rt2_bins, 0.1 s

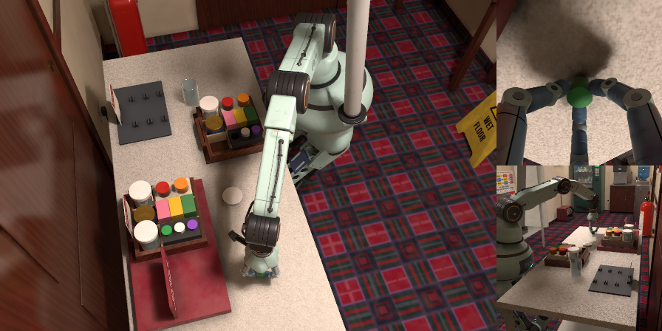R 293 608 32, 0 1 -100, -97 -23 0, 24, tips 0 -20 147, 17 10 147, -18 10 147. Base. Camera 432 1053 1260, -13 -54 -83, -97 23 0

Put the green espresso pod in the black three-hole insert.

0 128 128 130 128 128 128 242 128 129 128 127 127 127 129 127 127 128 128 128
